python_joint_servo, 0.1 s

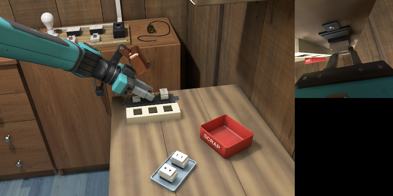R joints -17 -3 127 -69 48 106, 668 19 831, 58 -55 -59, 69 73 0, 36. Camera 137 -481 1290, 60 58 -55, 66 -75 -6
arm.servo_j([-0.291, -0.049, 2.215, -1.207, 0.843, 1.850])
arm.gripper.move(0.036)

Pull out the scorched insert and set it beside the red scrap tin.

arm.servo_j([-0.290, -0.063, 2.201, -1.185, 0.852, 1.815])
arm.gripper.move(0.025)
